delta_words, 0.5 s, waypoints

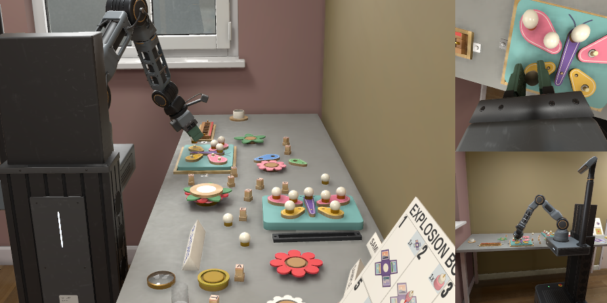R -121 535 1876, 51 83 20, 37 -1 -93, 23. Base. Camera 612, -1 30 95, 100 2 0

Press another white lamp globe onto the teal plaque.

R down 15 ccw 1 tipleft 1 close 8 B500500500
